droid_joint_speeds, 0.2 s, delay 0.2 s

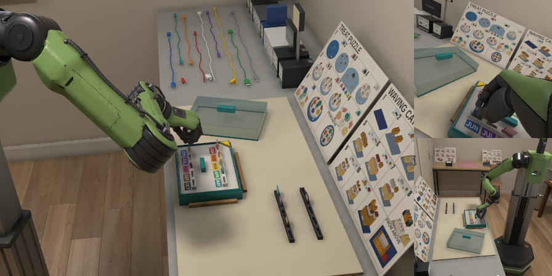R joints -27 49 124 -84 104, 348 -419 909, 21 0 -98, 30 -95 7, 0, tips 15 41 124, 24 54 125, 6 53 125, -10 43 55. Torso joints 794. Base. Camera -937 -745 1789, 81 17 -55, 17 -98 -5

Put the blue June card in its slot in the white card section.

[0.01, -0.04, -0.07, 0.07, 0.01, 1.00, 0.000, 0.000, 0.000, 0.000, 0.000, 0.000, 0.000, 0.000, 0.000, 0.000, 0.000, 0.000, 0.000, 0.000, 0.000, 0.00]
